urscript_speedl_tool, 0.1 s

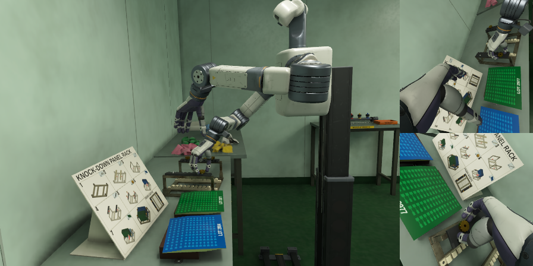R -8 382 1279, 1 100 1, -92 1 -40, 33, tips 14 22 125, 24 70 125, 6 70 125, -10 41 59, -22 40 53. L -27 161 1025, 0 100 0, 57 0 -82, 96, tips 15 12 123, 21 -106 124, 4 -106 125, -13 -107 122, -28 -104 102. Base. Camera 1336, -1 16 99, 100 5 0

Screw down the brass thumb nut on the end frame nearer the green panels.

speedl(in_tool([0.006, 0.000, -0.002, -0.05, -0.01, -1.74]), a=5) # right
rq_move(164) # right
set_thumb([0.000, 0.000, 0.000]) # right
set_index([0.000, 0.000, 0.000]) # right
set_middle([0.000, 0.000, 0.000]) # right
set_ring([0.000, 0.000, 0.000]) # right
set_little([0.002, -0.010, 0.006]) # right
speedl(in_tool([0.000, 0.000, 0.000, 0.00, 0.00, 0.00]), a=5) # left
rq_move(0) # left
set_thumb([0.000, 0.000, 0.000]) # left
set_index([0.000, 0.000, 0.000]) # left
set_middle([0.000, 0.000, 0.000]) # left
set_ring([0.000, 0.000, 0.000]) # left
set_little([0.000, 0.000, 0.000]) # left
set_base([0.000, 0.000, 0.00])
